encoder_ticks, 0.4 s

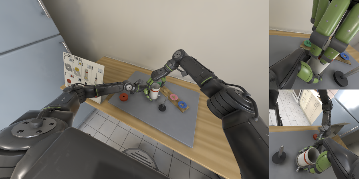R joints 81 -1 -76 39 110 -87 -83, 527 60 144, -1 0 -100, -52 85 0, 68, tips 15 5 124, 24 88 125, 7 88 125, -10 40 66, -21 39 60. L joints 49 42 -72 88 83 -22 41, 529 63 37, -13 -77 -62, -99 11 6, 67, tips 16 -6 125, 24 -85 125, 7 -91 125, -10 -42 56, -22 -42 51. Torso joints 465. Base. Camera 96 32 590, 60 25 -76, 39 -92 0
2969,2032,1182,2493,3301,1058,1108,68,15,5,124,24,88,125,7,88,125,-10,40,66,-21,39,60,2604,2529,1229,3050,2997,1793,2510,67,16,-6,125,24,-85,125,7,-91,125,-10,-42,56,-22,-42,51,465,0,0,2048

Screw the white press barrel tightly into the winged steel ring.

2968,2053,1172,2532,3305,1088,1150,44,15,17,124,24,75,125,7,75,125,-10,41,66,-21,39,60,2605,2529,1228,3049,2997,1790,2512,53,18,-41,119,23,-67,123,7,-72,123,-10,-43,56,-22,-42,51,465,0,0,2048
